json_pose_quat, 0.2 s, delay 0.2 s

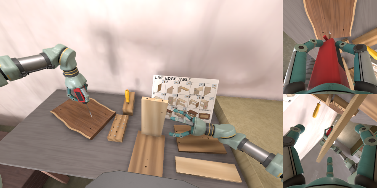R 496 -109 1032, 24 97 -10, -97 24 0, 135, tips 0 -75 146, 65 37 147, -65 38 147. L 531 391 1109, 1 0 -100, 100 0 1, 40, tips 0 25 145, 24 -14 146, -26 -15 146. Base. Head 8 41. Camera 111 11 1540, 75 10 -66, 13 -99 0
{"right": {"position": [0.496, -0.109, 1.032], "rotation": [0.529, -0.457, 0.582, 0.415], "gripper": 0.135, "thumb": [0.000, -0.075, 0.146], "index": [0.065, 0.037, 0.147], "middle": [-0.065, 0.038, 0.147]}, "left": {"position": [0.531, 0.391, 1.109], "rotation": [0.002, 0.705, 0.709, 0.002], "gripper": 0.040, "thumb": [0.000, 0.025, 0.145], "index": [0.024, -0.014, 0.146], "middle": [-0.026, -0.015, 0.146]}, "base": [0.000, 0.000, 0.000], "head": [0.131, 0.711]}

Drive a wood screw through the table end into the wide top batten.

{"right": {"position": [0.494, -0.102, 1.013], "rotation": [0.557, -0.435, 0.556, 0.437], "index": [0.065, 0.038, 0.147]}, "left": {"position": [0.532, 0.446, 1.116], "rotation": [0.001, 0.706, 0.709, 0.004], "gripper": 0.025, "thumb": [0.000, -0.003, 0.130], "index": [-0.022, 0.005, 0.112], "middle": [0.021, 0.005, 0.110]}, "head": [0.133, 0.710]}
